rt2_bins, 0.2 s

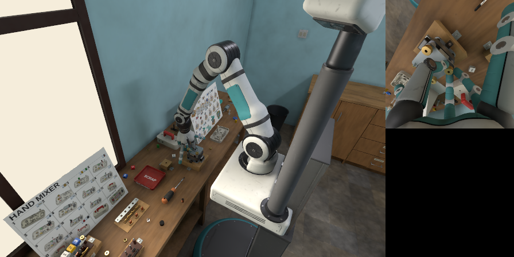R 467 -107 122, -6 -13 -99, 99 -12 -4, 15, tips 0 -16 147, 113 -37 129, 9 11 147, -9 12 148, -112 -37 130. Base. Camera -21 662 958, 41 -69 -60, -85 -52 2

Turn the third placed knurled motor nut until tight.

0 128 127 129 128 128 38 255 128 135 124 123 130 132 125 124 124 132 124 124 133 130 133 128 128 128
